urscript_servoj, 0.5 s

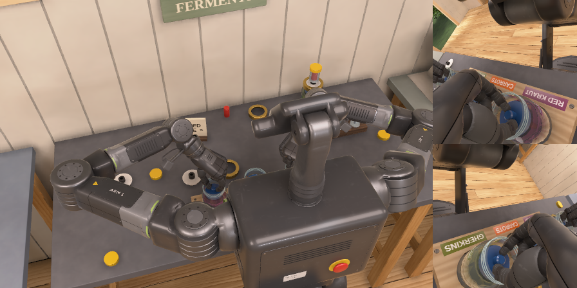R joints 64 49 -65 120 109 -83 -61, 291 -122 126, 0 0 -100, -61 79 0, 7, tips 15 31 123, 16 61 125, 7 45 63, -10 43 56, -22 41 51. L joints 89 55 -95 121 119 -68 -70, 290 138 126, 0 -1 -100, 61 80 0, 6, tips 16 -32 124, 16 -61 124, 6 -46 63, -10 -43 56, -22 -41 51. Torso joints 304. Base. Camera -426 250 1134, 65 -12 -75, -23 -97 -5
servoj([1.1241, 0.8602, -1.1415, 2.0963, 1.8955, -1.4458, -1.0633]) # right
rq_move(237) # right
set_thumb([0.015, 0.031, 0.123]) # right
set_index([0.016, 0.061, 0.125]) # right
set_middle([0.007, 0.045, 0.063]) # right
set_ring([-0.010, 0.043, 0.056]) # right
set_little([-0.022, 0.041, 0.051]) # right
servoj([1.5500, 0.9572, -1.6545, 2.1047, 2.0824, -1.1954, -1.2163]) # left
rq_move(238) # left
set_thumb([0.016, -0.032, 0.124]) # left
set_index([0.016, -0.061, 0.124]) # left
set_middle([0.006, -0.046, 0.063]) # left
set_ring([-0.010, -0.043, 0.056]) # left
set_little([-0.022, -0.041, 0.051]) # left
set_torso([0.304])
set_base([0.000, 0.000, 0.0000])

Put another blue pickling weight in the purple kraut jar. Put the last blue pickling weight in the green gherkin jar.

servoj([1.1728, 1.0345, -1.0693, 2.1406, 2.0580, -1.5392, -1.1648]) # right
rq_move(199) # right
set_thumb([0.015, 0.022, 0.124]) # right
set_index([0.015, 0.070, 0.125]) # right
set_middle([0.007, 0.044, 0.067]) # right
set_ring([-0.010, 0.042, 0.060]) # right
set_little([-0.021, 0.039, 0.055]) # right
servoj([1.6549, 0.9585, -1.5974, 2.0126, 2.2022, -1.2988, -1.2036]) # left
rq_move(208) # left
set_thumb([0.015, -0.024, 0.124]) # left
set_index([0.015, -0.070, 0.125]) # left
set_middle([0.006, -0.045, 0.068]) # left
set_ring([-0.010, -0.041, 0.061]) # left
set_little([-0.021, -0.040, 0.055]) # left
set_torso([0.303])
